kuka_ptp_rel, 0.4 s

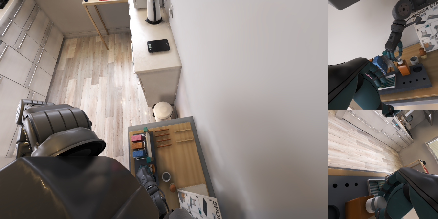R joints -13 36 -76 134 -2 -56 -32, 75 41 162, 30 6 -95, -24 97 -1, 23, tips 15 26 124, 23 65 125, 6 64 125, -10 43 56. L joints -41 56 -108 120 -102 -98 112, -149 163 243, 19 -9 -98, -97 11 -20, 52, tips 15 -13 125, 23 -81 126, 7 -80 125, -10 -40 66. Torso joints 709. Base. Camera 197 45 889, 25 30 -92, 77 -64 0

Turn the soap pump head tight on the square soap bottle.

R: PTP_REL {A1 -17.31, A2 -7.21, A3 5.89, A4 -3.24, A5 -29.71, A6 0.87, A7 23.00}
R: GRIP(8.1)
R: SET_thumb({thumb_x -0.9, thumb_y -8.0, thumb_z 2.0})
R: SET_index({index_x 0.8, index_y 3.9, index_z 0.6})
R: SET_middle({middle_x 0.3, middle_y 3.8, middle_z 1.4})
L: GRIP(52.3)
